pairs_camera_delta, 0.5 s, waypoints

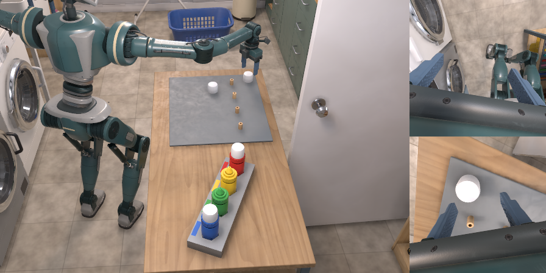R 219 -329 2018, 0 75 67, 61 53 -59, 73. L -803 -623 2061, 0 73 68, 95 22 -24, 110. Base. Camera 2017, 0 -73 -68

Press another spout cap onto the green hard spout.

R: position x=-1 y=-6 z=+21 rotation rx=-0.4 ry=+0.0 rz=-0.4 | L: position x=+0 y=+0 z=+0 | base forward=+0 left=+0 turn_left=+0.0
